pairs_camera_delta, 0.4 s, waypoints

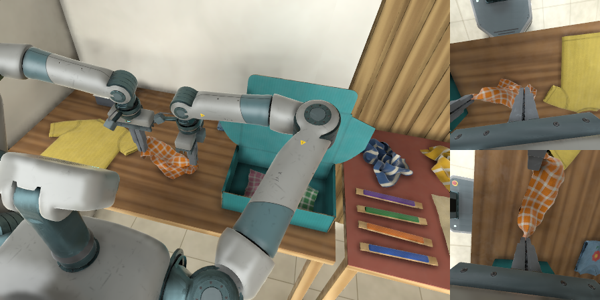R -105 35 1003, 0 62 79, 24 -76 60, 2. L -276 -9 1004, 0 61 79, -97 -19 15, 2. Base. Camera 840, 3 -71 -70

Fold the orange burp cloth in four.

R: position x=+0 y=-33 z=-3 rotation rx=+1.2 ry=+0.2 rz=-0.2 grip=-1 | L: position x=+0 y=-35 z=+0 rotation rx=+1.3 ry=+0.0 rz=+0.0 grip=-2 | base forward=+0 left=+0 turn_left=+0.0
